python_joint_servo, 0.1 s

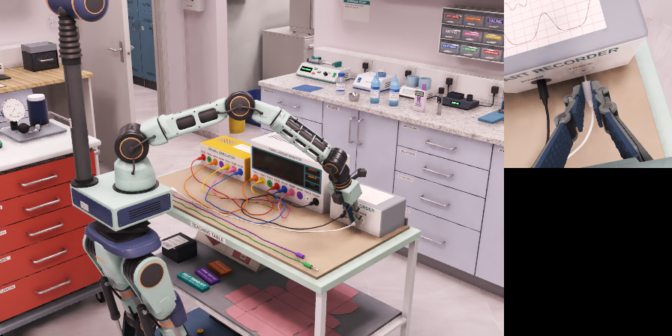R joints 37 66 -13 61 47 41 -74, 623 -443 74, 46 1 -89, 0 -100 0, 13. Torso joints 432. Base. Camera -983 -1633 1036, 64 68 -36, 73 -69 0
arm.servo_j([0.652, 1.156, -0.223, 1.065, 0.826, 0.724, -1.289])
arm.gripper.move(0.013)
torso.move(0.432)
base.move(0.000, 0.000, 0.000)

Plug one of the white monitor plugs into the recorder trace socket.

arm.servo_j([0.646, 1.168, -0.228, 1.040, 0.821, 0.732, -1.271])
arm.gripper.move(0.000)
